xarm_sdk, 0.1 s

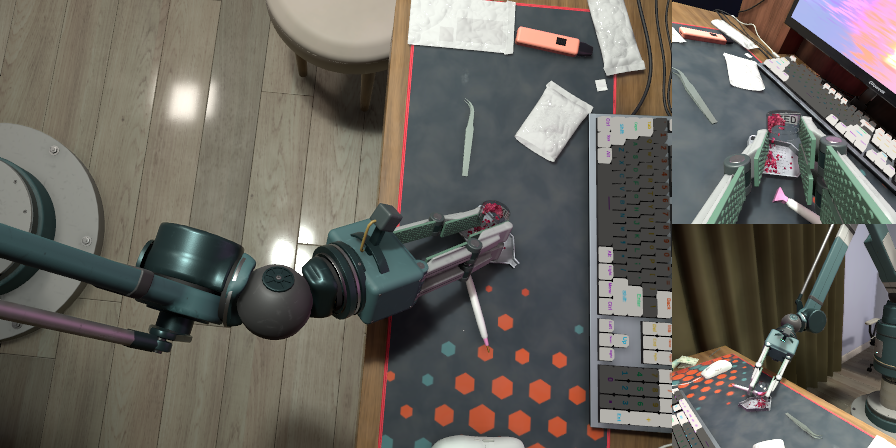R 765 753 51, 25 88 -40, 90 -6 44, 36. Camera 775 505 914, -15 12 -98, 61 79 0
arm.set_servo_cartesian([765.0, 752.8, 51.1, 132.1, -53.4, 128.0])
arm.set_gripper_position(185)

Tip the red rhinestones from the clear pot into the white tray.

arm.set_servo_cartesian([766.2, 750.7, 49.4, 126.3, -59.0, 132.8])
arm.set_gripper_position(179)
